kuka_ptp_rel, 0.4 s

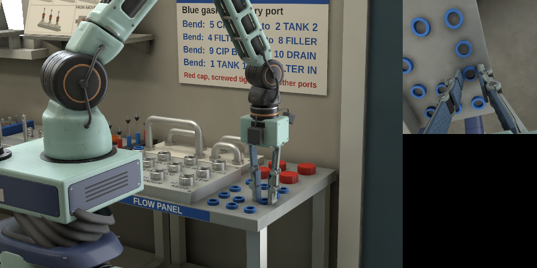R joints 29 37 1 116 -1 28 -27, 413 -204 24, 0 0 -100, 0 -100 0, 27. Torso joints 356. Base. Camera -889 -911 527, 81 54 -24, 55 -83 -2

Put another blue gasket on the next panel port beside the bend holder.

PTP_REL {A1 -0.30, A2 -1.05, A3 0.00, A4 0.25, A5 0.05, A6 0.78, A7 0.25}
GRIP(0.0)
